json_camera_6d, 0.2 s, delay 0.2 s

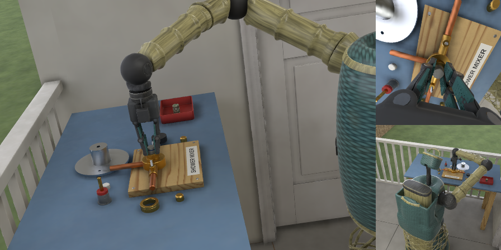R -106 59 1470, 14 91 39, 99 -14 -4, 21. Base. Camera 702, -15 -91 -39
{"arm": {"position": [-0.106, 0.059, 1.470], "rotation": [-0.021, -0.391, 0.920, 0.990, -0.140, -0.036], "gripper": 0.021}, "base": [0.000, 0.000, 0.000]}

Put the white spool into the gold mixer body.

{"arm": {"position": [-0.105, 0.060, 1.470], "rotation": [-0.021, -0.391, 0.920, 0.990, -0.140, -0.036], "gripper": 0.038}, "base": [0.000, 0.000, 0.000]}
